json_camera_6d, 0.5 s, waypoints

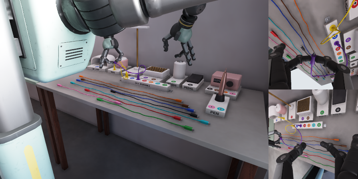R 178 -179 810, -19 57 80, 82 54 -19, 39, tips 0 -29 145, 23 103 129, 0 28 147, -23 102 129. L -116 -156 1014, 19 94 27, 90 -28 35, 8, tips 0 13 129, 23 -82 143, 0 -12 130, -23 -90 139. Base. Camera 1180, -1 -92 -39
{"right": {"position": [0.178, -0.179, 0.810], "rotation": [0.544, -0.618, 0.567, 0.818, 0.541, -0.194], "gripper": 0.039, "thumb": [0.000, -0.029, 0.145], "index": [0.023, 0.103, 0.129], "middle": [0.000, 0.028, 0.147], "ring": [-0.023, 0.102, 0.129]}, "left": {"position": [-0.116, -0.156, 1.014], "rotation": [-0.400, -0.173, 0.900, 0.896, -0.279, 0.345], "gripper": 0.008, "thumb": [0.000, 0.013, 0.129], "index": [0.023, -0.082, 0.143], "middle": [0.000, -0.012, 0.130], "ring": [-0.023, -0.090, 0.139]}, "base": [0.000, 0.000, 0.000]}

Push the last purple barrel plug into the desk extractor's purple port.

{"right": {"position": [0.161, -0.230, 0.920], "rotation": [0.399, -0.720, 0.568, 0.905, 0.409, -0.117], "gripper": 0.039, "thumb": [0.000, -0.029, 0.145], "index": [0.023, 0.103, 0.129], "middle": [0.000, 0.027, 0.147], "ring": [-0.023, 0.102, 0.130]}, "left": {"position": [-0.013, -0.208, 1.001], "rotation": [-0.243, 0.098, 0.965, 0.838, -0.481, 0.260], "gripper": 0.000, "thumb": [0.000, 0.011, 0.127], "index": [0.023, -0.083, 0.143], "middle": [0.000, -0.008, 0.128], "ring": [-0.023, -0.092, 0.139]}, "base": [0.000, 0.000, 0.000]}
